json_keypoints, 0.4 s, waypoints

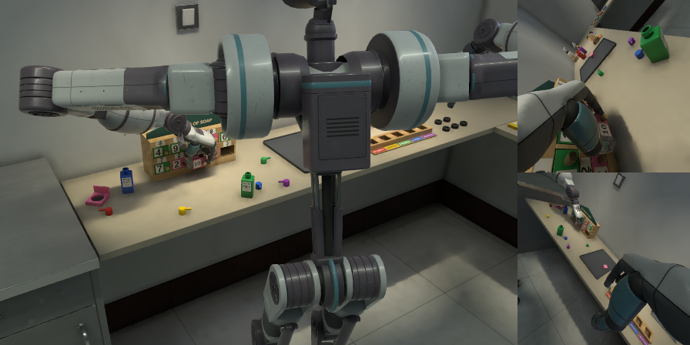R 386 -513 325, -1 0 -100, 67 74 0, 44, tips 21 13 153, 21 102 155, 9 54 93. L 564 265 53, 27 10 -96, -36 93 -1, 31, tips 22 -23 153, 22 -93 154, 9 -56 78. Camera -1004 349 897, 85 -16 -49, -18 -98 2
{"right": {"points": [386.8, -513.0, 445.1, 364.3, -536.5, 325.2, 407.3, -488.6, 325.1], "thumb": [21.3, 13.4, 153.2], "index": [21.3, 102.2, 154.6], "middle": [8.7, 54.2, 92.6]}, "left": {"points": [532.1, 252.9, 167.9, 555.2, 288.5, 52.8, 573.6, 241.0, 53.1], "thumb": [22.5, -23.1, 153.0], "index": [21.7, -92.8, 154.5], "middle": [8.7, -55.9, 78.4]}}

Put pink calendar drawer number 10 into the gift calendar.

{"right": {"points": [386.8, -512.5, 445.2, 364.3, -536.2, 325.3, 407.4, -488.1, 325.2], "thumb": [21.4, 12.8, 153.2], "index": [21.3, 102.0, 154.6], "middle": [8.7, 54.2, 92.2]}, "left": {"points": [538.5, 256.1, 166.7, 565.3, 284.7, 51.9, 578.3, 251.5, 52.2], "thumb": [23.3, -44.0, 148.9], "index": [24.6, -72.0, 150.4], "middle": [8.7, -56.0, 78.4]}}
